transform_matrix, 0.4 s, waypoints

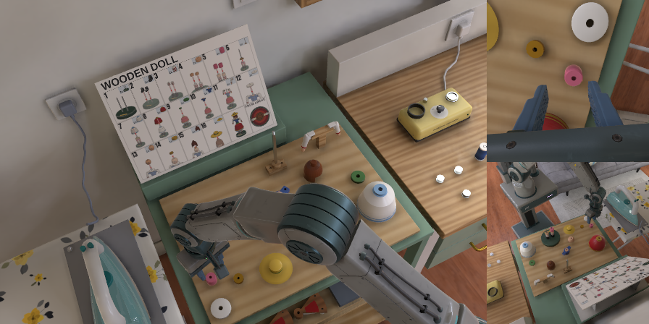R 550 227 95, -1 -1 -100, -5 100 -1, 45. Camera 71 355 1201, 50 -28 -82, -60 -79 -10
matrix: -0.998 -0.054 -0.010 0.550 -0.054 0.999 -0.008 0.227 0.010 -0.008 -1.000 0.095; gripper: 0.045

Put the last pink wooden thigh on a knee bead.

matrix: -0.999 -0.045 -0.008 0.555 -0.045 0.999 0.000 0.234 0.008 0.001 -1.000 0.034
